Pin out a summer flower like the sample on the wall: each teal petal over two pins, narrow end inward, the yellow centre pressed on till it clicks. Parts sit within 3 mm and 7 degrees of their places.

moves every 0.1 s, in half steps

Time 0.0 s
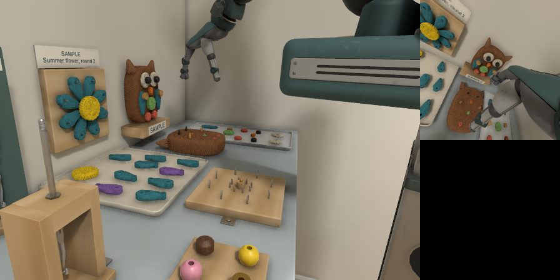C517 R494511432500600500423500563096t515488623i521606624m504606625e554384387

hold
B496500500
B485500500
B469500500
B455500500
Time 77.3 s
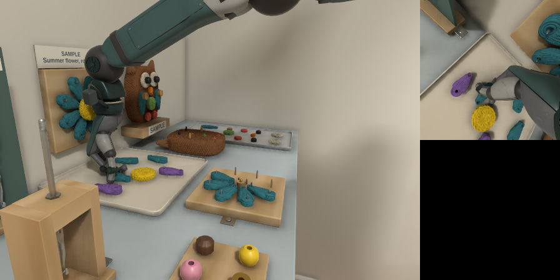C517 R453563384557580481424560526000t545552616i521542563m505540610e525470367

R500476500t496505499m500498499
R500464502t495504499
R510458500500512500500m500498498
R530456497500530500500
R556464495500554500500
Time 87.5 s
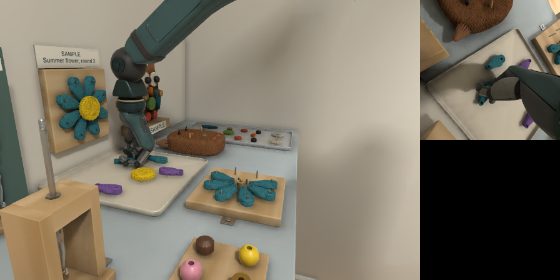C517 R448563404440580507579560491000t545552616i521542563m505541609e527458373

R500494500
R500484500
R500470500
R504460499
R525456492500494500500m500499498
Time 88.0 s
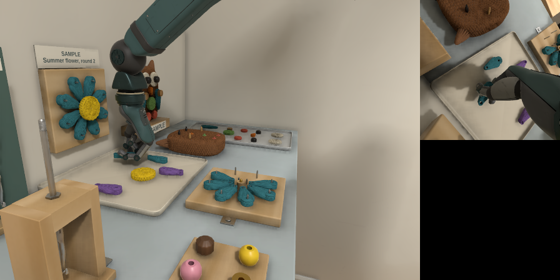C517 R448558403440580507579560491000t545552616i521542563m505540610e528453373

R553458481500484500500
R588472471500474500500m500500499
R612488463500468500500
R626500458500464498500
R630502457500464498500
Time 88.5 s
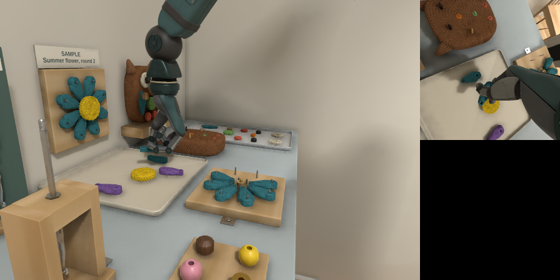C517 R470552396439579494579561509000t545552616i521542563m505540609e536428371

R630502457500464498500
R630500457500464498500
R627502455500464498500
R627502455500466498500
R628502457500466498500
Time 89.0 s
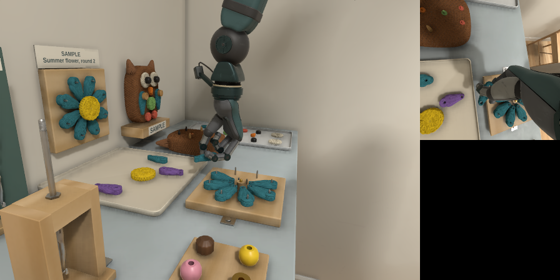C517 R503552384444579476572561533000t545552616i521542563m505540609e546412370

R622502459500468498500
R601506466500474498500
R572508475500482498500
R540506486500490498500
R513502495500496498500
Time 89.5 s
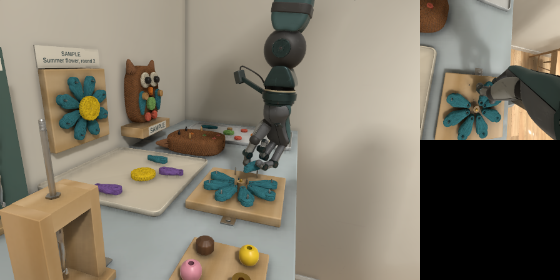C517 R526553376451580465564560547000t545552616i521542563m505540609e551408370

hold
hold
hold
R498502500500498500500
R498506499500496500500
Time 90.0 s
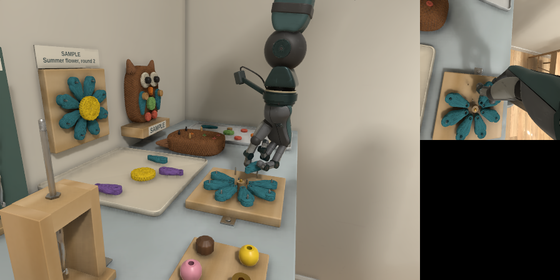C517 R525554376451580464564560547000t545552616i521542563m505540609e551408370

R498510499500496500500
R500510498
R500510500
R500510500
R500512500
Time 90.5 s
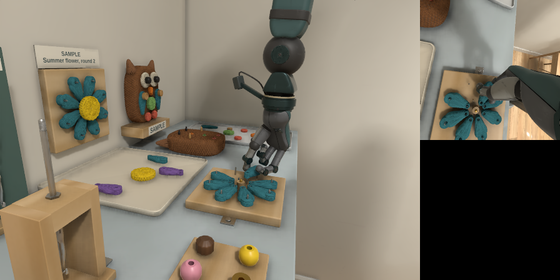C517 R525556376452580464564560548000t545552616i521542563m505540609e549410371

R500510500
R500506500
hold
hold
Rt504491503m500500501
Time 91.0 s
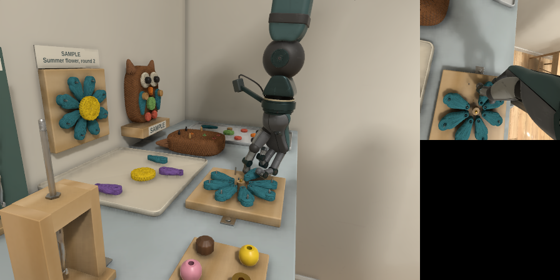C517 R525557376452580464564560548000t545552616i521542563m505540609e548411371

Rm500499501
Rt503491503
Rt503494501
Rt503498500m500499499
Rt502501499m500500499
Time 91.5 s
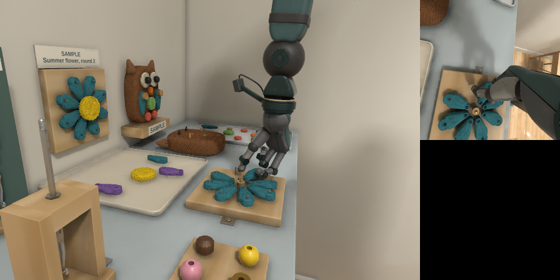C517 R525557376452580464564560548000t550542619i521542563m505539610e548411371

Rt502502499m500501500
Rm500502500
Rt502501499m500502500
Rm500502500
Rt502500499
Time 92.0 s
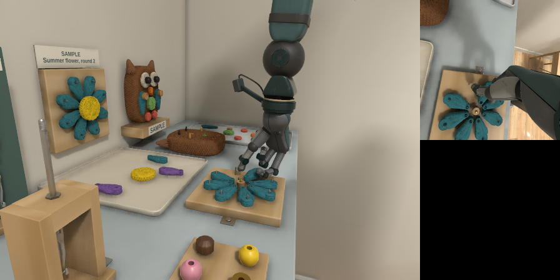C517 R525557376452580464564560548000t553544618i521542563m505541609e548411371

Rm500500501
Rm500498500
R502500501t508501497
R507500502
R512498505m499499500
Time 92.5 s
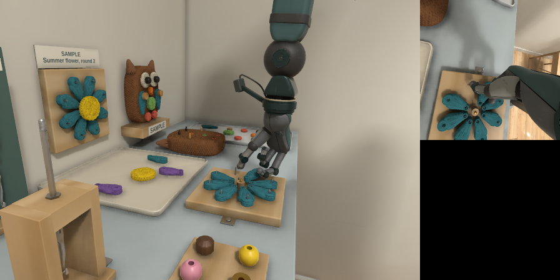C517 R526557376452580464564560548000t561545615i521542563m505540609e548411372

R516494506t502500499
R518488508t499502499
R516478508t497505499m501500500
R512472507500496500500t496506499m501501500
R500478510500482500500t497506499
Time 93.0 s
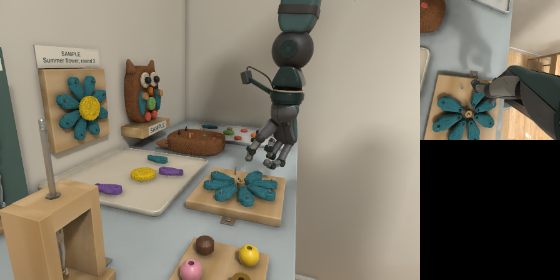C517 R530553378453580463562560550000t558549613i521542563m505540610e553407372

R487490515500464500500t498504499
R473498525500438500500
R462500530500418500500t499502499
R456500533500408500500
R455500533500404500500
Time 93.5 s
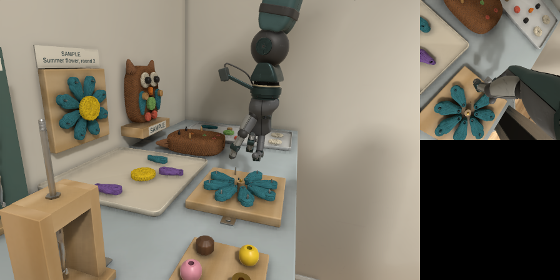C517 R523552384484580442521560577000t557553612i521542563m505540610e553409376

R453500534500402500500
R450500532500400500500
R450500530500398500500
R447500529500396500500
R445500528500394502500
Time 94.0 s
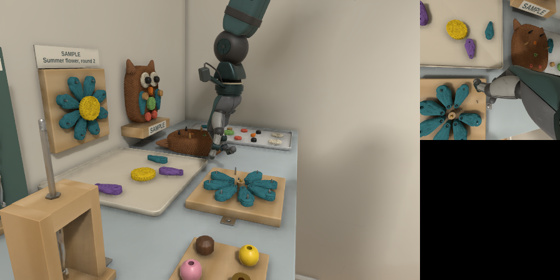C517 R512552392536580451454561565000t556554612i521542563m505540610e548415379

R444500524500394502500
R445500521500392500500
R445500519500392500500
R445500517500390500500
R446500515500390502500
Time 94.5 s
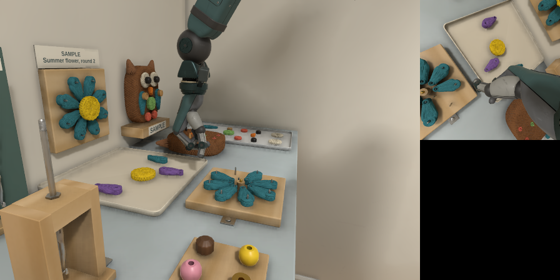C517 R498552399561580501420561499000t556554612i521542563m505540610e541424378

R447500513500390502500
R451500510500392500500
R453500509500392500500
R455500509500394500500
R457498508500394500500
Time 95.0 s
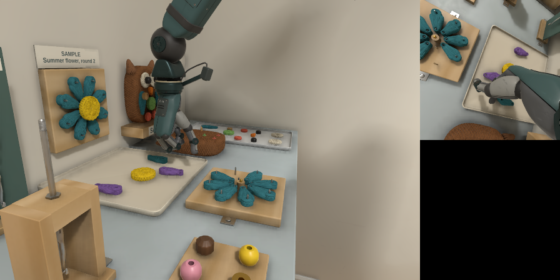C517 R485552403534580549455560434000t556554612i521542563m505540610e536431374

R459500508500394500500
R461500509500396500500
R465500510500396500500
R465500510500398500500
R468500512500400502500
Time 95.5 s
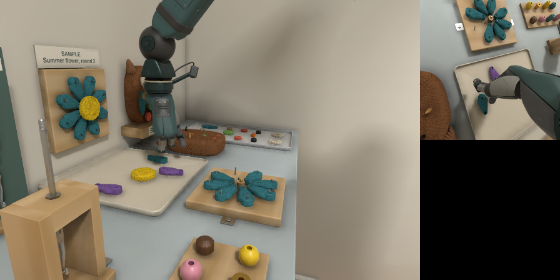C517 R473552406482580557524560424000t556554612i521542563m505540610e534434373

R468500514500400502500
R471500517500406500500
R477510514500426500500
R484520510500450500500
R491526506500470500500
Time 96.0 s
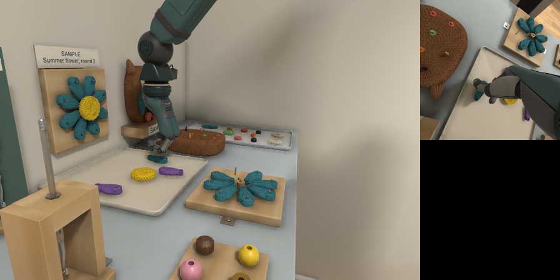C517 R466555408451580535565560454000t556554612i521542563m505540610e533437374

R497526505500484500500
R499518502
R500508500500498500500
hold
hold
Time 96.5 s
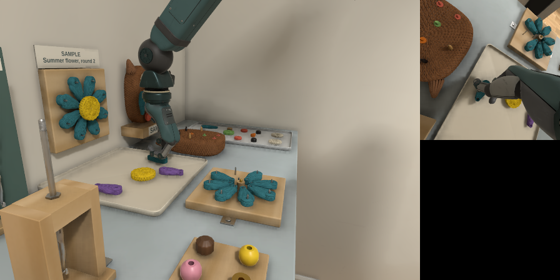C517 R466558408449580532568560457000t556554612i521542563m505540610e532440375

R500512500500498502500t501497501
R500526500500496502500
R500530502500496500500t501497501
R500520502t501497501
R502512500
